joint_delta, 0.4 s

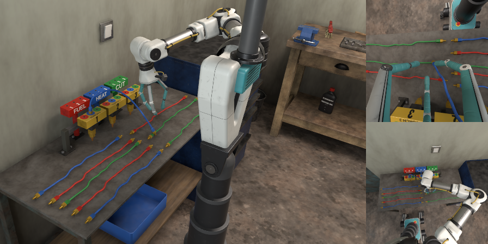R joints 86 59 -104 124 84 -89 7, 424 -291 131, -17 -15 -97, 51 83 -22, 47, tips 0 -30 199, 26 15 199, -26 15 199. Torso joints 444. Base. Camera -290 876 929, 38 -76 -53, -87 -49 8

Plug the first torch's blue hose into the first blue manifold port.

R448463482464447540507499t500501500i500500500m500501500 B500500500
